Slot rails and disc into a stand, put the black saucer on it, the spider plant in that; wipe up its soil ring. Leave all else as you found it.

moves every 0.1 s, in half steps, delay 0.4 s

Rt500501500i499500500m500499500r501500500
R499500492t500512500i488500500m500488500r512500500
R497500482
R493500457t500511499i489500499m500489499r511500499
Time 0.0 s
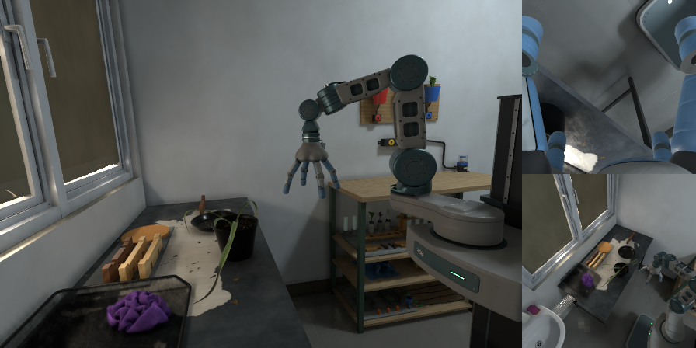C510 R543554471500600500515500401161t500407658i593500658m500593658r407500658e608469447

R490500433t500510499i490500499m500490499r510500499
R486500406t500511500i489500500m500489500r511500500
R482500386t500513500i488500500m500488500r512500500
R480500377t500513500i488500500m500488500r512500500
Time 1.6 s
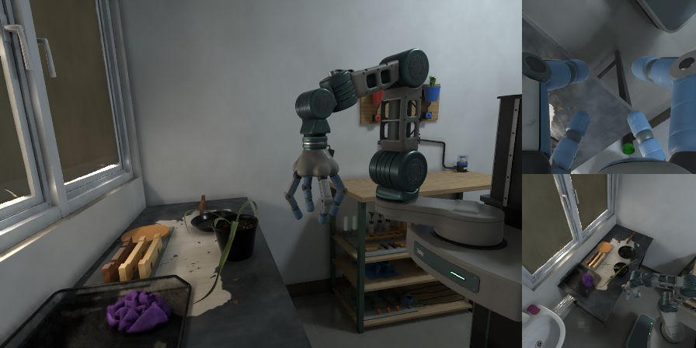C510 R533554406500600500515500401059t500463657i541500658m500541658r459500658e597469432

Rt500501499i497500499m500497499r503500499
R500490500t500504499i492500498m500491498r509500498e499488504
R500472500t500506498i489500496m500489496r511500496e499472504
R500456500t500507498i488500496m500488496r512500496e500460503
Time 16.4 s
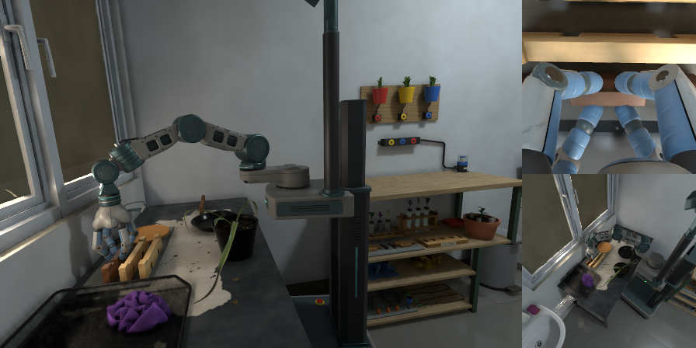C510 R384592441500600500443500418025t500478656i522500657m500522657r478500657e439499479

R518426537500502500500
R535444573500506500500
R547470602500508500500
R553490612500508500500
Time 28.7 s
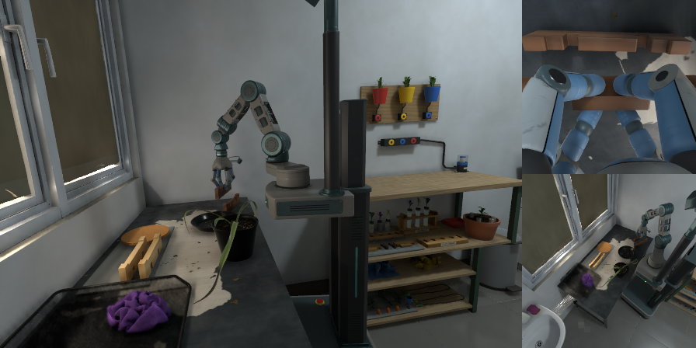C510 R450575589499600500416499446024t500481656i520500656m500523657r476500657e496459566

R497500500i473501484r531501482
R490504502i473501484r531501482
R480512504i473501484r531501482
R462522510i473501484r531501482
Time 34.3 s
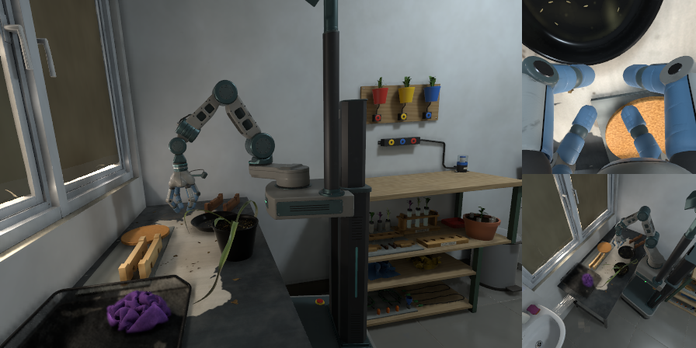C510 R415580510500600501428501430048t500467658i533500658m500533657r467500658e463465525

R471498372499490502500
R473498373500490500500
R473496379499490502500
R477496392499490502500
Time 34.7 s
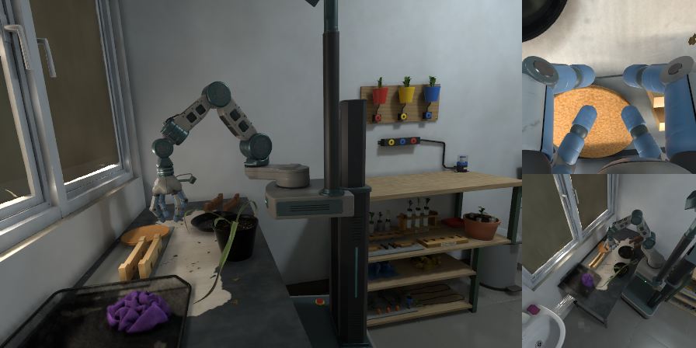C510 R410579486501600500433501426048t500467658i533500658m500533657r467500658e458468512

R481498412499492502500
R486500440
R493500465499498502500
R496498486
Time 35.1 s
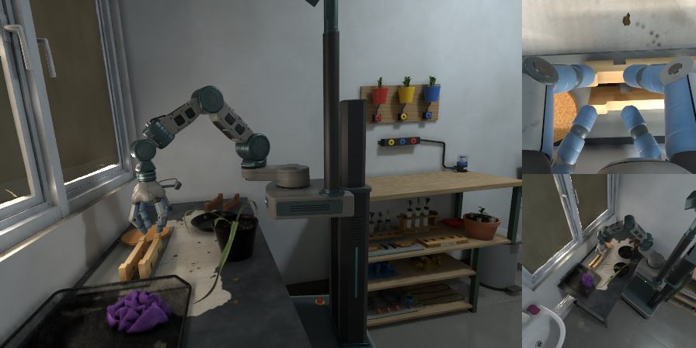C510 R404579456500600500439500421048t500467658i533500658m500533657r467500658e452477491

hold
hold
hold
R507506501t500501500i499500500r501500500
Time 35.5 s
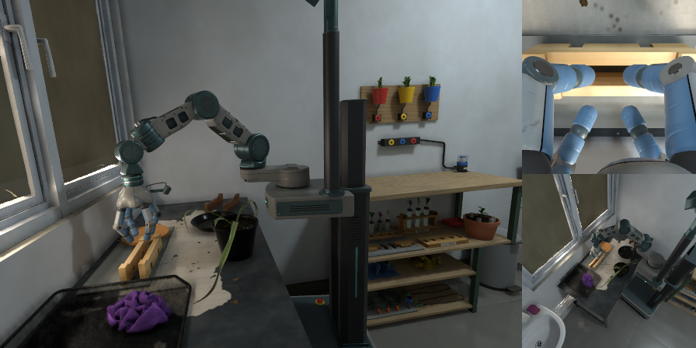C510 R401579445500600500442500419048t500467658i533500658m500533657r467500658e450480485

R514516502t500506498i491500497m500492498r509500497
R524530505t500503500i497500500m500497500r503500500
R530540508t500506498i491500497m500491497r509500497
R524544505t500499501i502500501m500502501r498500501
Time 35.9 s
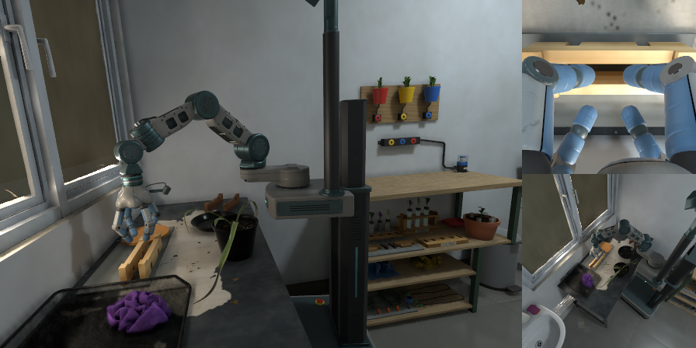C510 R401578445500600500442500419048t500467658i533500658m500533657r467500658e450480485

R514540502i502500501m500501501
R506534500m500503502
R502524501
R500514500
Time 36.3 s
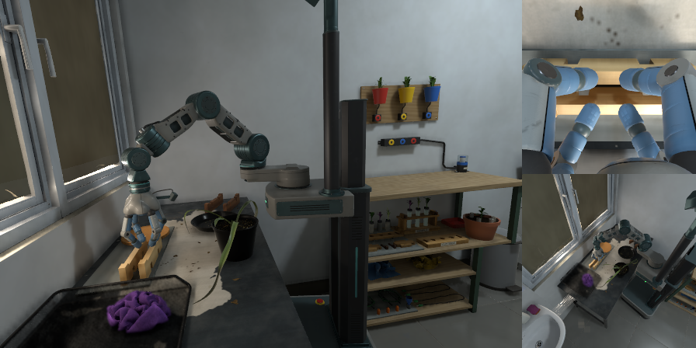C510 R406585446500600500442500419036t500472656i527500656m500527656r473500656e451480485

hold
hold
hold
Rt500505500i496500500m500495500r504500500
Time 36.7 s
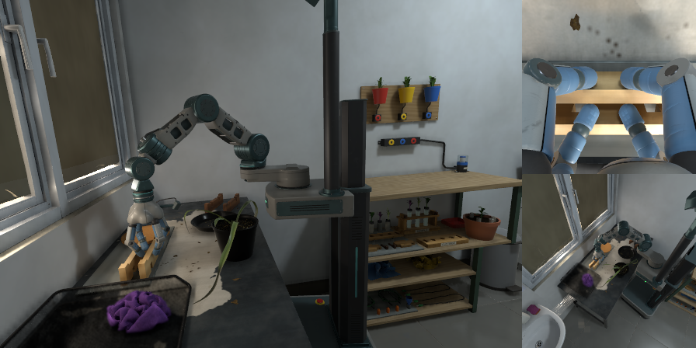C510 R407592446500600500442500419041t500470658i530500657m500530658r470500657e450483484

hold
Rt500506500i495500500m500495500r504500500
Rt500506500i495500500m500495500r504500500
Rt500506500i495500500m500495500r504500500
Rt500500499i495500500m500499499r501500500
Rt500508496i489500495m500487494r511500495
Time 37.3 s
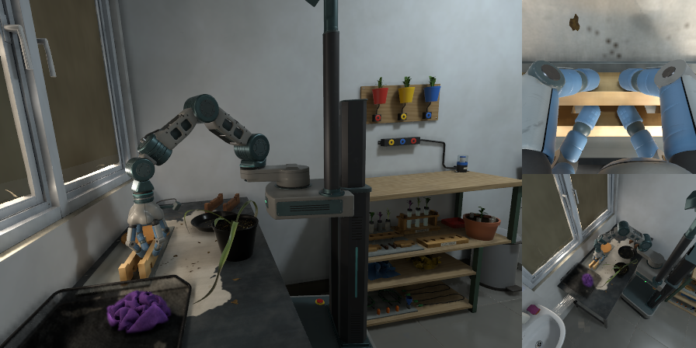C510 R407592446500600500442500419032t500475658i526500657m500526658r474500657e450483484

Rt500516492i478500488m500476487r523500488
Rt500522488i469500480m500467480r532500481
Ri471500482
R500492500m500469481
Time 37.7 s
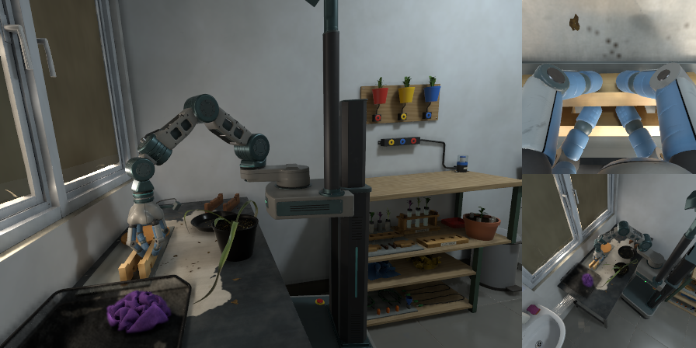C510 R407592446500600500442500419028t500477657i523500658m500524658r475500657e450483484

R500480500t500519490
R500456500
R500428500
R507422525501508498500e525462538
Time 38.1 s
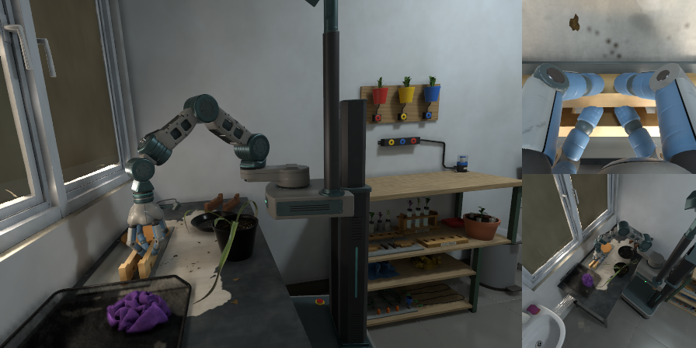C510 R407592445500600500442500419024t500480656i521500656m500522657r477500656e450482484

R517438565501522498500e530456563
R526462605500536500500
R531484623500542500500
R535498628501546498500
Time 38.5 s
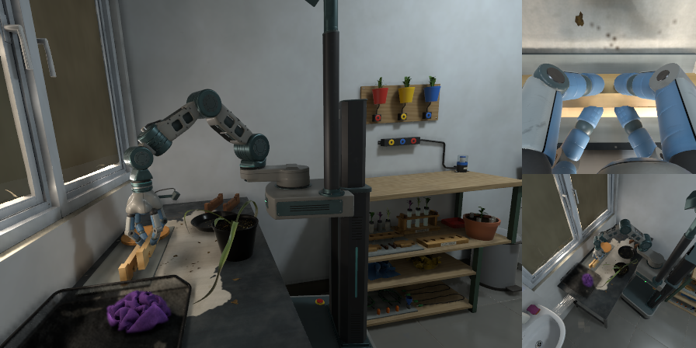C510 R407581446500600499441499419024t500480656i521500656m500522657r477500656e452478486

R533502630501546498500
R533500630500546500500
R533500630500544500500
R533500630501544498500
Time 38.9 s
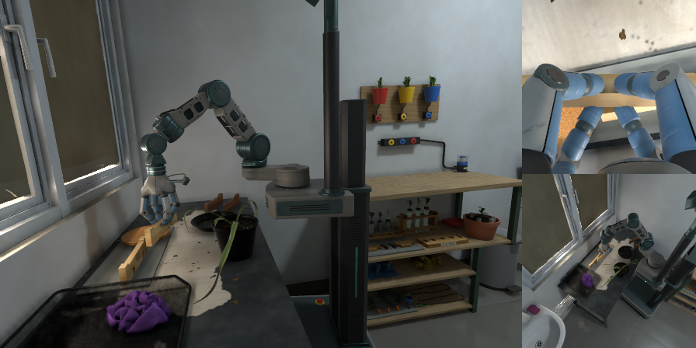C510 R414575471499600500420499440024t500480656i521500656m500522657r477500656e461467505

R533500630500546497500
R533500630501546498500
R533500630501546498500
R532500628500544500500
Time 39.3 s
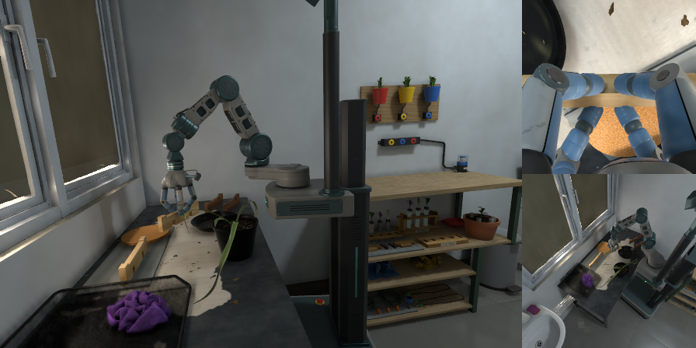C510 R421575498499600500405499470024t500480656i521500656m500522657r477500656e469461522

R532500628500544500500
R533500630501546498500e537498564
R535500628501546498500
R535500628501544498500
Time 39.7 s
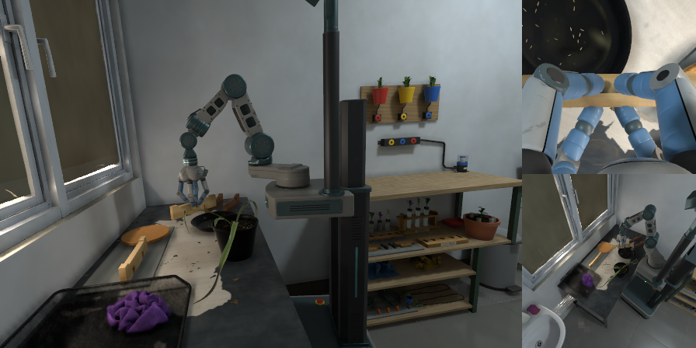C510 R427575522500600500400500499024t500480656i521500656m500522657r477500656e475459533

R533498630500544500500
R532500628500546500500
R533500630500546500500
R533502627503546500500
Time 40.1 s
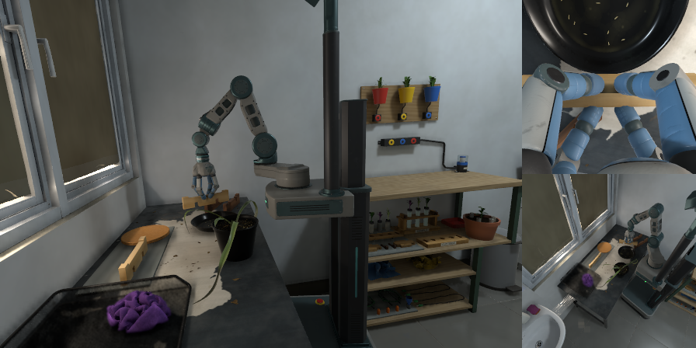C510 R435575552500600500406500535024t500480656i521500656m500522657r477500656e485458549

R532500628503544500500t500518490i472501482m499469481r530501481
R531502620501542498500i472501482m499469481r530501481
R527502606500538500500i472501482m499469481r530501482
R521502579502528501500i472501482m499469481r530501482
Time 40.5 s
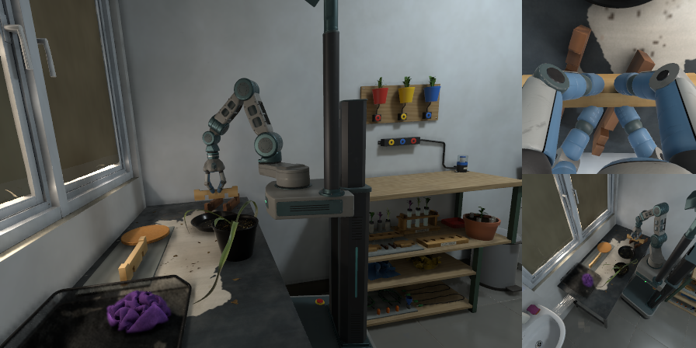C510 R442576579500600500423500564024t500480656i521500656m500522657r477500656e489459560

R514502551502518501500t500518491i472501483m499469481r530501482
R508500528503510500500i472501483m498469481r530501482
Ri472501482m498469481r530501482
R500498503i472501482m498469481r530501482
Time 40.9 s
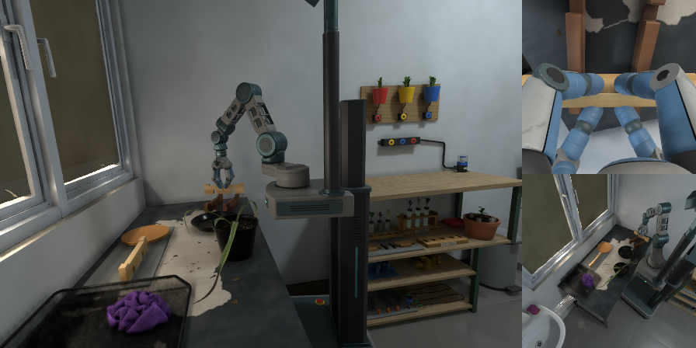C510 R448576601500600499443500582024t500480656i521500656m500522657r477500656e490462570

R500500500500500500500i472501482m498469481r530501482
Ri472501483m498469481r530501482
R498500499i472501482m498469481r530501482
R497506492i472501482m498469481r530501482
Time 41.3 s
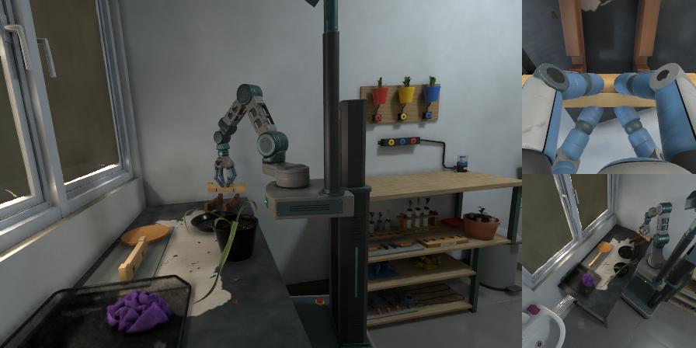C510 R449576605500600500447500585024t500480656i521500656m500522657r477500656e490462572

R496516486500502500500i472501482m498469481r530501482
R496522483i472501482m498469481r530501482
R496524486502502501500i472501482m498469481r530501482
R499526492i472502482m498469481r530501482
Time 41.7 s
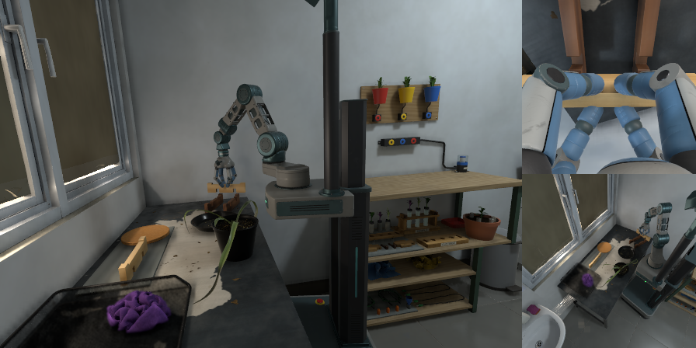C510 R449577605500600500447500585024t500480656i521500656m500522657r477500656e490462572

R500530497i472502482m498469481r530502482
R500530500i472502483m498469481r530502482
R500526500i472502483m498469481r530502482
R501518498i472502482m498469481r530502481
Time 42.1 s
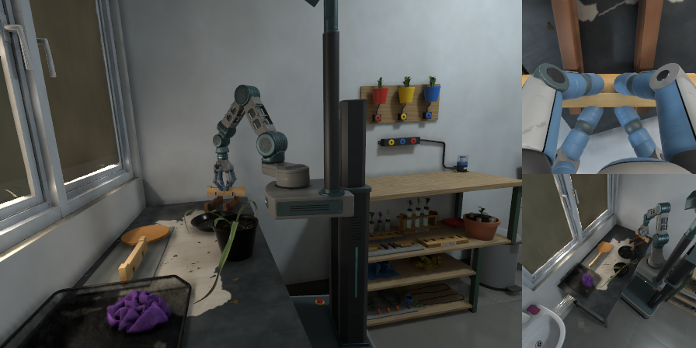C510 R448582602500600501448499585024t500480656i521500656m500522657r477500656e487463572

R501514498i472502482m498469481r530502481
R500514500i472502482m498469481r530502481
R500512500i472502482m498469481r530502482
R500512500i472502482m498469481r530502481
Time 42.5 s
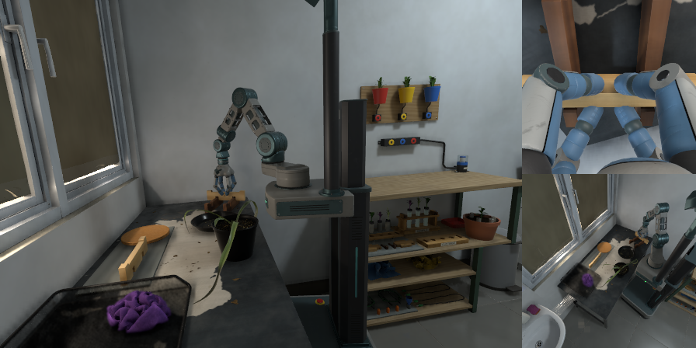C510 R448588602500600501448499585024t500480656i521500656m500522657r477500656e484466575

R500512500i472502482m498469481r530502481
R500512500i472502482m498469481r530502481
R500512500i472502482m498469481r530502481
R500510500i472502482m498469481r530502481
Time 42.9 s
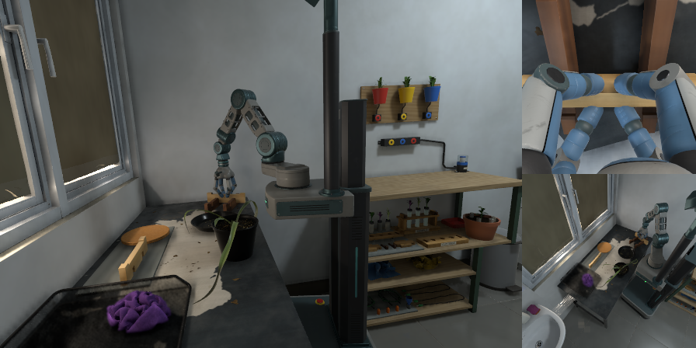C510 R448591602500600501448499585024t500480656i521500656m500522657r477500656e482467576

R500508500i472502482m498469481r530502481
Ri472502482m498469481r530502481
Rt499517491i472502482m498469481r530502481
Ri472502482m498469481r530502481
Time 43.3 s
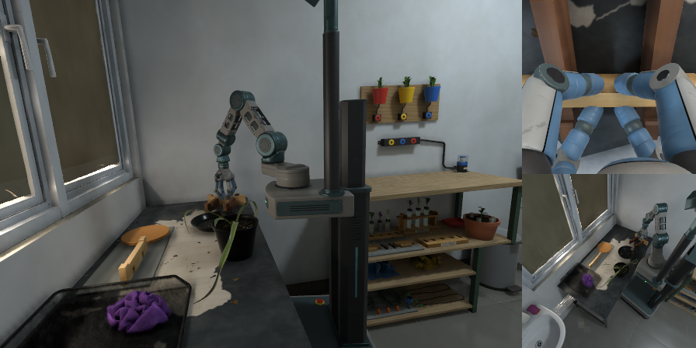C510 R448593602500600501448499585024t500480656i521500656m500522657r477500656e481469577

Ri472502482m497469480r530502481
Ri472502482m497469480r530502481
R500502500i472502482m497469481r530502481
R500506500i472502482m497469481r530502481
R498508499i472502482m497469481r530502481
R498508499i472502482m497469481r530502481
Ri472502483m497469482r530502482
R500510500i472502483m497469482r530502482
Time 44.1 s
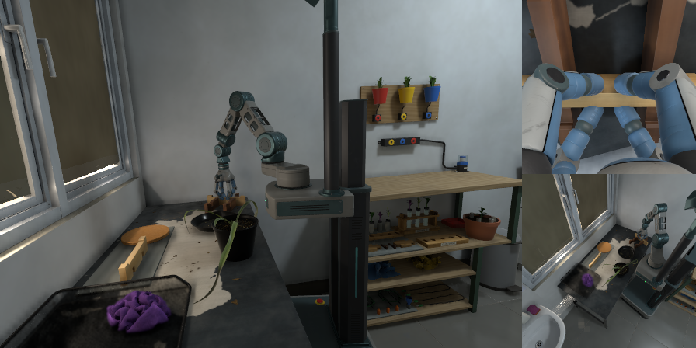C510 R448594602500600501448499585024t500480656i521500656m500522657r477500656e480469577

Ri472502483m497469482r530502482
Ri472502483m497469482r530502482
Ri472502483m497469481r530502482
Rt499517492i472502483m497469481r530502482
Ri472502483m497469481r530502482
R499500502i472502483m497469481r530502482
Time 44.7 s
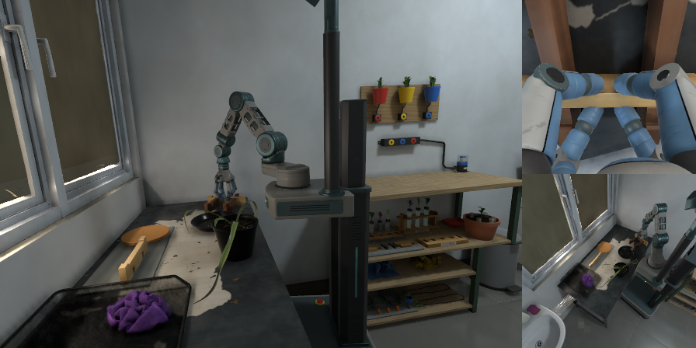C510 R448595602499600501448499585023t500480656i521500656m500522657r478500656e480469578

Ri472502483m497469481r530502482
Ri472502483m497469481r530502481
Ri472502482m497469481r530502481
R500500500i472502482m497469481r530502481
Ri472502482m497469481r530502481
Rt499517492i472502483m497469481r530502481
Rt499517492i472502483m497469481r530502481
Rt499516492i473502484m497470482r529502482
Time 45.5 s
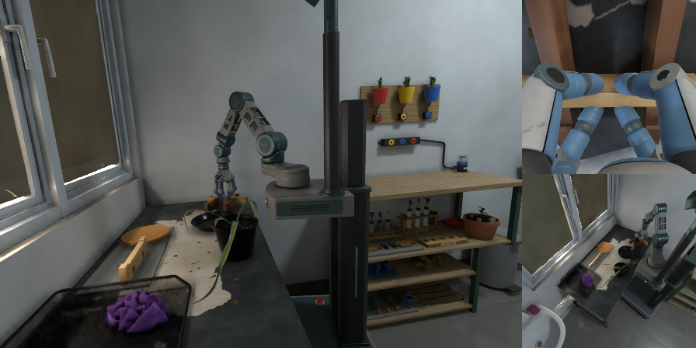C510 R448594602500600501448499585024t500479656i521500656m500522657r477500656e480469578

Rt500508497i486501494m499485493r515501493
Rt500499500i501500500m500501500r499500500
Rt500498500i502500500m500502500r498500500
Rt500496500i504500500m500504500r496500500
Rt500496500
Ri503500500m500503500r497500500
hold
Rt500498500r499500500
R500494500t500498500i502500500m500501500
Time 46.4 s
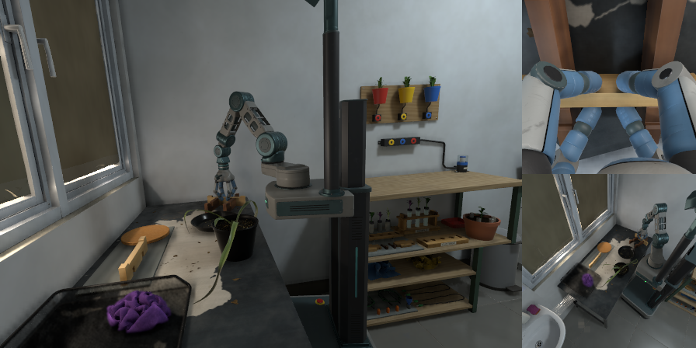C510 R448594602500600501448499585031t500476657i525500657m500526657r474500657e480469578

R500486497t500498500m500501500
R499464492i502500501r499500501
R498434487498496499500t500499501
R486432458498484499500
R468454414500470500500m500501500
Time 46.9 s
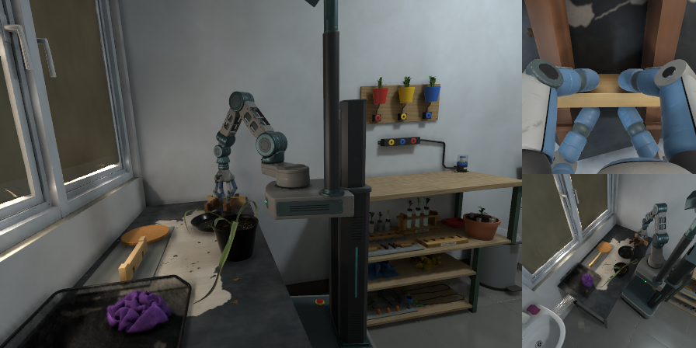C510 R448594602500600501448499585037t500472657i527500657m500528657r472500657e481469577

R455478381500460500500
R454488370500456500500
R455494371498454499500
R454498373498454499500
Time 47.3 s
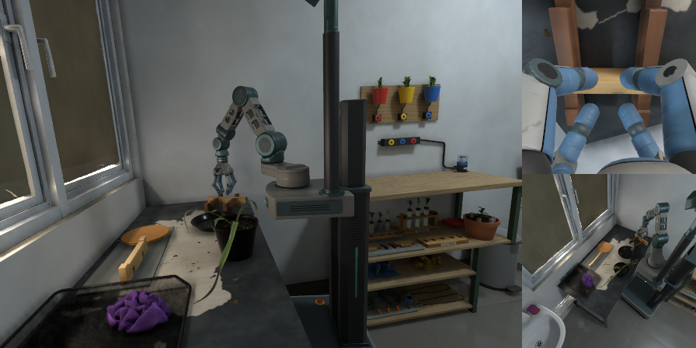C510 R446582596499600500442499581039t500471658i529500658m500529657r471500657e485462567

R453500371498456499500
R454500373500456500500
R455500371500456500500
R454500373500454500500
